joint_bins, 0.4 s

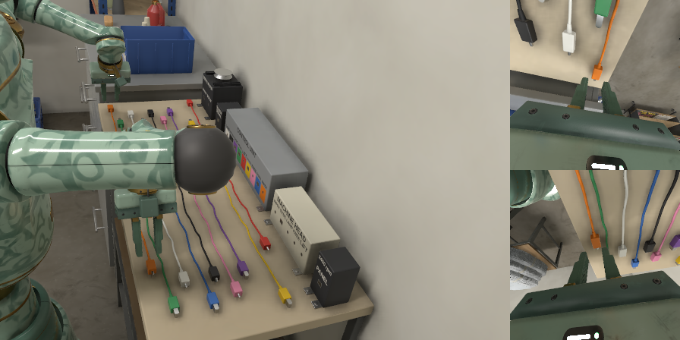R joints 108 23 -119 128 -126 104 -21, 328 -160 54, -1 -37 -93, 100 2 -1, 26. L joints 74 96 -85 118 -144 96 -91, 331 542 51, 0 32 -95, -100 -1 0, 26. Torso joints 307. Base. Camera 211 -843 705, 36 76 -54, 93 -35 12

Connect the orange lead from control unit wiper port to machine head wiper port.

116 124 119 119 117 121 134 61 120 124 119 125 127 107 143 60 128 128 128 128
